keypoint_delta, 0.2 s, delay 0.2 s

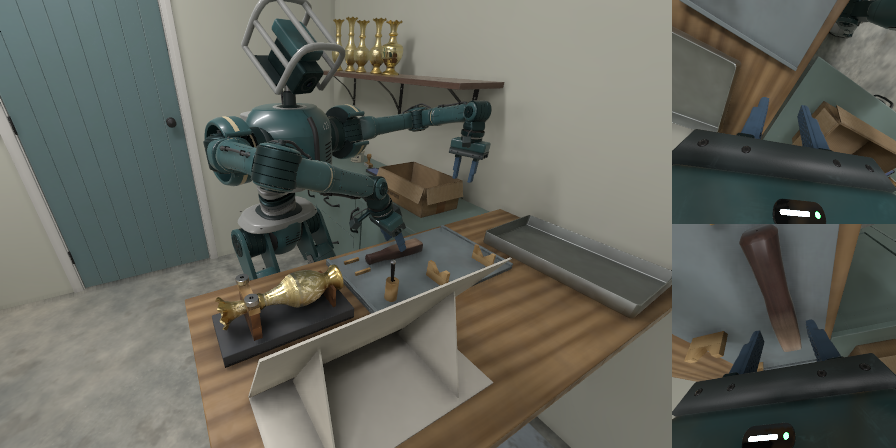R 184 481 811, 40 89 21, -47 0 88, 60. L 431 344 1010, -1 100 0, -72 -1 70, 42. Base. Camera 1379, 1 46 89, 100 -2 0

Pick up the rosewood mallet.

R499536501500500500500500500 L500499500500501500501501501 B500500500
